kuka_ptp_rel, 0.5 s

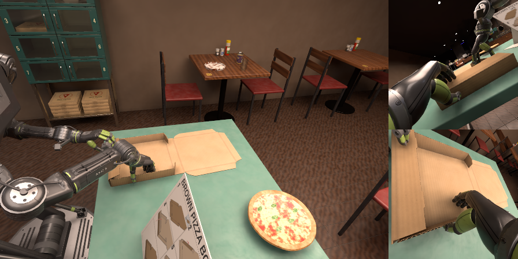R joints 56 30 -68 75 69 -58 -14, 541 -111 23, -10 -10 -99, 60 79 -14, 64, tips 17 16 125, 22 97 125, 4 93 125, -12 94 121, -28 95 107. L joints -24 5 -19 114 -40 -7 45, 408 64 49, 70 -27 -66, -67 7 -74, 37, tips 15 -21 124, 21 -73 125, 4 -73 125, -12 -73 121, -27 -75 109. Torso joints 456. Base. Camera 598 -790 742, 21 79 -58, 97 -22 4

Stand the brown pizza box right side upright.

R: PTP_REL {A1 0.09, A2 -0.03, A3 0.02, A4 0.00, A5 0.04, A6 -0.12, A7 0.03}
R: GRIP(49.0)
L: PTP_REL {A1 4.67, A2 7.11, A3 -6.11, A4 2.46, A5 3.51, A6 -11.97, A7 2.56}
L: GRIP(34.7)
L: SET_middle({middle_x -0.1, middle_y 1.3, middle_z -0.2})
SET_torso({t1 -1.0})
